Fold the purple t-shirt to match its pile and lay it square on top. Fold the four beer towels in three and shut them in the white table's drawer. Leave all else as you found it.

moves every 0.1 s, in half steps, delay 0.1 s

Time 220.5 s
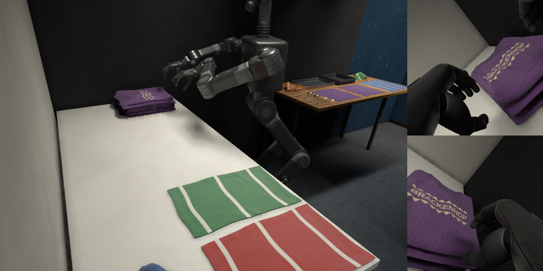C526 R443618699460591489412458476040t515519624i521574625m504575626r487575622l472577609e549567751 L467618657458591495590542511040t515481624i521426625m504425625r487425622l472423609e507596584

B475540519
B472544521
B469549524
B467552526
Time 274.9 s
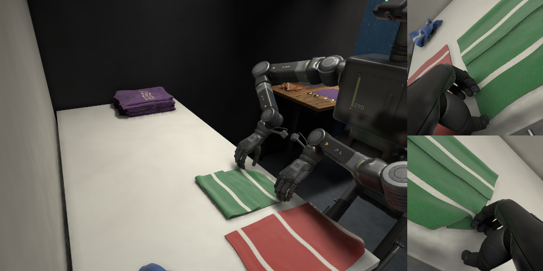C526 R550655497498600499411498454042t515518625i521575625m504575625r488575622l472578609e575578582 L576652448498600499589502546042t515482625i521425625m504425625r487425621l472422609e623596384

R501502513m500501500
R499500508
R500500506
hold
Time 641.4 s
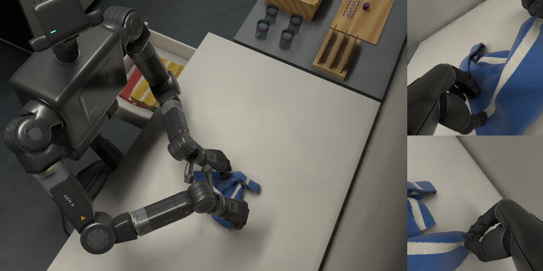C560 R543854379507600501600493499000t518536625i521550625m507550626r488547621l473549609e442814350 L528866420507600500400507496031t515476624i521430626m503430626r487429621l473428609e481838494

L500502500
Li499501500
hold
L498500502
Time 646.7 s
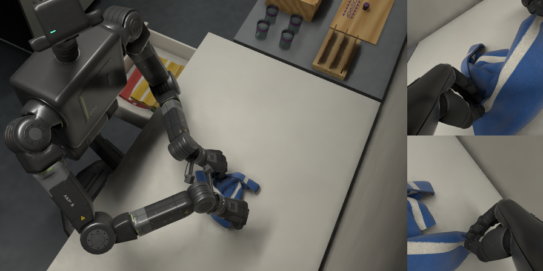C560 R543854379507600501600493499000t518536625i521550625m507550626r488547621l473549609e442814350 L528866420506600500400506496002t515465624i522448625m504448626r487452622l473451609e481838494

Li497518492
Lt505465483
Lt505464483i498519492m504513494
hold
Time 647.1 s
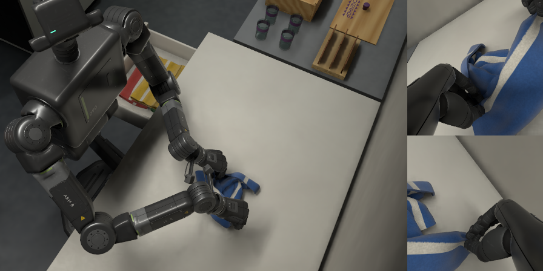C560 R543854379507600501600493499000t518536625i521550625m507550626r488547621l473549609e442814350 L528866420506600500400506496002t515466624i522448625m501449626r487453622l473451609e481838494

Lt505463482i497519491
Lt505462482i498519491m504513493
hold
L498500500
Li499520491
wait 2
L498502502t506461481
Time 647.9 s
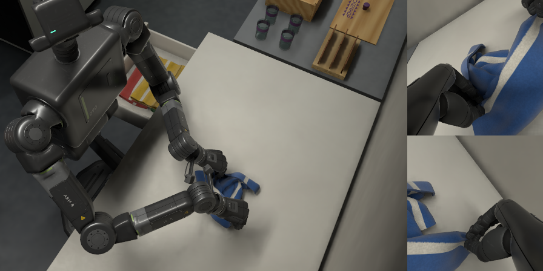C560 R543854379507600501600493499000t518536625i521550625m507550626r488547621l473549609e442814350 L528866420506600500400506496002t514466625i520449626m501450626r487453622l473451609e481838493

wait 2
L498496502
L500492502i499520490
L500486504500502498500
L500478504500504498500
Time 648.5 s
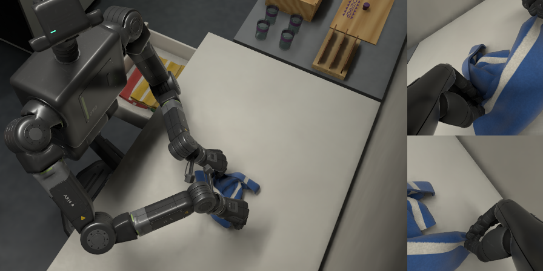C560 R543854379507600501600493499000t518536625i521550625m507550626r488547621l473549609e442814350 L528865420506600500400506496002t514466625i520449626m501450627r487453622l473451609e481838493

L501472508500504500500
L505468510500506500500
L505466512500508500500
L507468513500510500500
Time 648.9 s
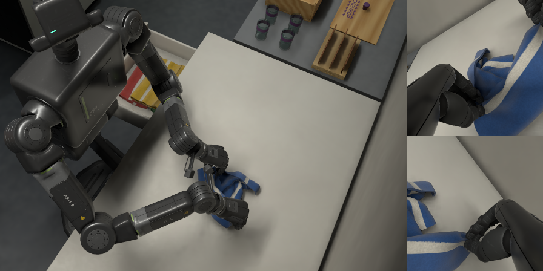C560 R543854379507600501600493499000t518536625i521550625m507550626r488547621l473549609e442814350 L529860421507600500400507500001t515466625i521449626m501450627r487453622l473451609e483837495

L507474513500510500500
L507478511500508500500
L507484509500506500500
L505488508500506500500
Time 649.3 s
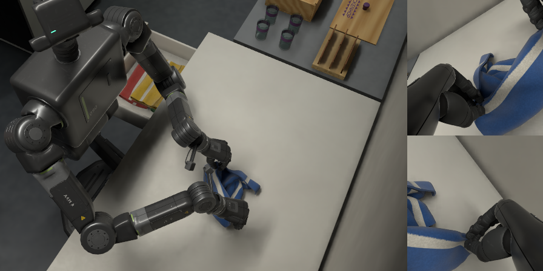C560 R543854379507600501600493499000t518536625i521550625m507550626r488547621l473549609e442814350 L531855423507600500400507506001t515466625i521449626m501450627r487453622l473451609e485836497

hold
L500496502
hold
hold
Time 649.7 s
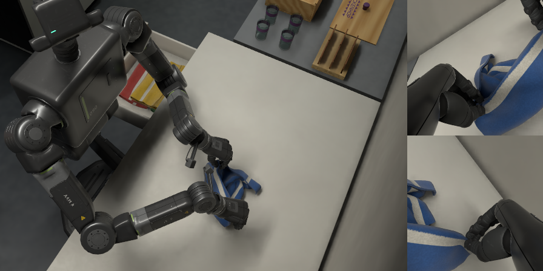C560 R543854379507600501600493499000t518536625i521550625m507550626r488547621l473549609e442814350 L531854424507600500401507508001t515466625i521449626m501450627r487453622l473451609e486836499

hold
R494492499500502500500 L498492502500502498500
R488486497500504498500 L498486502
R482480496500508496500 L500480502500504496500
R477474494500510496500 L500474502500506496500
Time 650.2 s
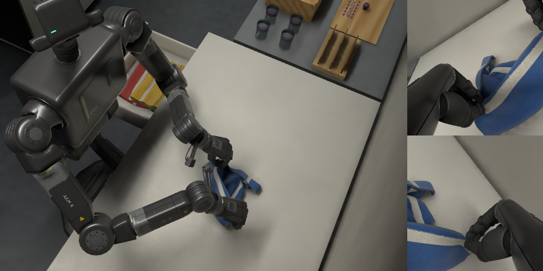C560 R542853379508600500600492497000t517536625i522550625m507550626r488547621l473549609e441814349 L532852424508600499401508509001t515466625i521449626m501450627r487453622l473451609e486836499

R471466495500512496500 L500468502500510496500
R465462493498512496500 L500462502500512496500e519490510
R463460493497514494500 L500460502499512494500e521488510
R463458495497514494500 L500460502497510494500
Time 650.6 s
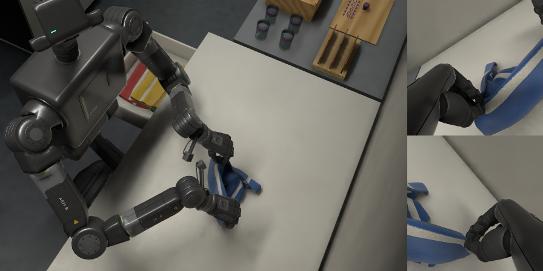C560 R536846377511599499599489489000t517536625i522550625m507550626r488547621l473549609e437815347 L532846424511599498402511517001t515466625i521449626m501450627r487453622l473451609e489834500

R464458497499514494500 L500460502497510494500
R464460499499514494500 L502460502499512494500i498521490
R464458499497514494500 L500458500499512494500
R464458501498514496500 L500458498497512494500
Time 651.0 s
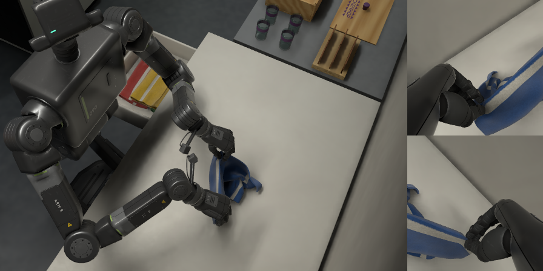C560 R529838376516599497596484478000t517536625i522550625m507550626r488547621l473549609e432816344 L533838424515599496404515524001t516465625i521448626m501450627r487453622l473451609e492832501

R464460501498514496500 L498460498497512494500
R464460501497514494500 L500460498497512494500
R464460503497512494500 L500460498497512494500
R464460503497512494500 L498460498497510494500
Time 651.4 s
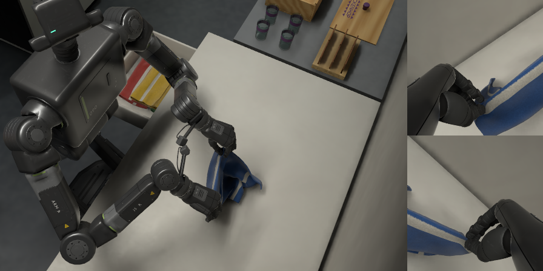C560 R521830376519598494593480469000t517536625i522550625m507550626r488547621l473549609e430816343 L533830424519598493407520532001t516465625i521448626m501450627r487453622l473451609e496830501

R468464505498512496500e499496494 L498464498499510494500
R472470504500510496500 L498470498500508496500
R480478504500508498500 L498478498498506496500
R486484503498506498500 L500482498498504498500
